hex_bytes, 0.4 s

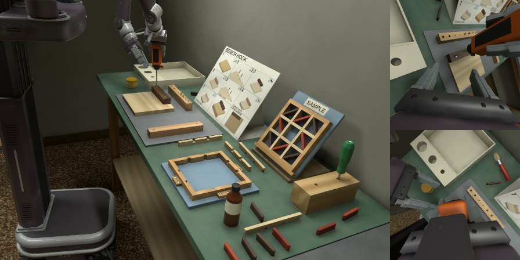R -149 421 1591, 5 87 50, 100 0 -10, 46. L -218 485 1633, 53 71 -46, -16 -45 -88, 75. Base. Camera 637, 3 45 89, 100 -6 0

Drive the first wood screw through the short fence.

8767F570A8008008009D280080080080080080034C800800800
